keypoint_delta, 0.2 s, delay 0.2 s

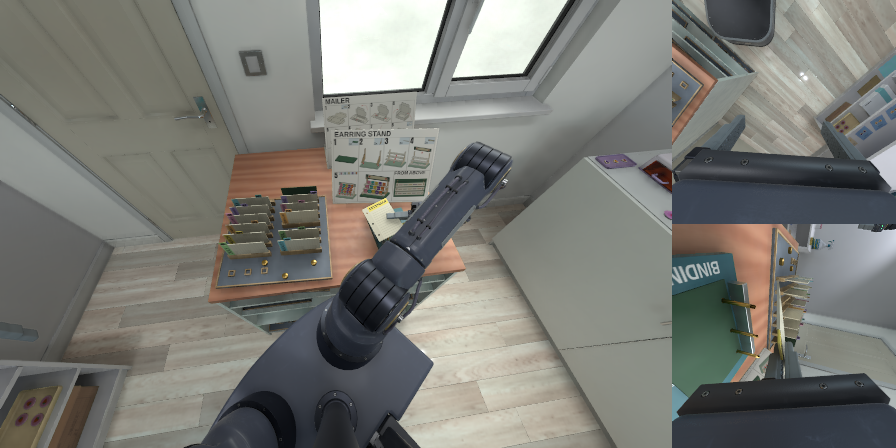R 193 651 471, -97 22 8, -23 -95 -23, 3. L -608 456 18, 0 100 0, -69 0 -72, 110. Base. Head -46 56. Camera 757, 0 83 56, 100 0 0

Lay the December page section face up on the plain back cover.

R548524490496475523502482531 L500500500500500500500500500 B500500500 E500500
